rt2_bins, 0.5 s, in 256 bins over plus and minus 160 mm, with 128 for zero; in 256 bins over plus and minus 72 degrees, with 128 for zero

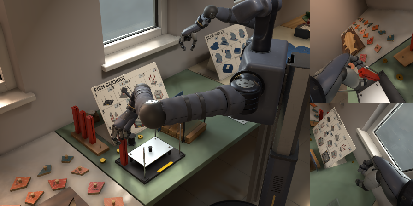R 440 -381 333, 1 0 -100, 98 17 0, 22, tips 15 28 125, 24 65 125, 6 66 126, -10 40 66, -22 39 60. L 539 258 157, 0 0 -100, -46 -89 0, 33, tips 15 -23 124, 23 -71 125, 7 -71 125, -10 -40 66, -22 -39 60. Base. Camera -15 1307 1062, 31 -79 -53, -94 -35 -1

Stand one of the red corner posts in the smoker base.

0 128 128 128 128 128 128 196 128 128 128 128 128 128 128 128 128 128 128 128 128 128 128 128 128 128 128 128 128 193 128 125 128 128 133 128 128 132 128 128 128 128 128 128 128 128 128 128
